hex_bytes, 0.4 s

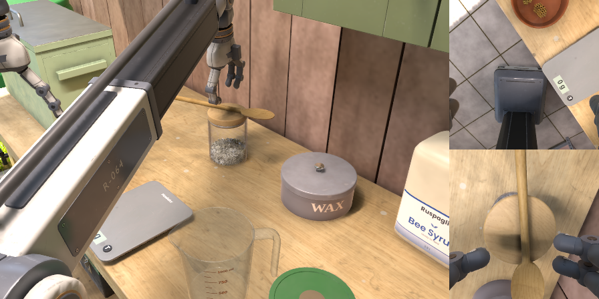R -7 427 934, 6 99 16, 48 -17 86, 57, tips 0 -40 134, 12 34 134, -12 34 134. L -399 355 710, 0 100 0, 100 0 3, 126, tips 0 75 145, 12 -74 147, -12 -74 147. Camera 619, -1 53 85, 100 3 0

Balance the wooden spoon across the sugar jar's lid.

7FA7E75868008008008F380080D7FF800800800800800800800800800800800800000800800800800800800800800800
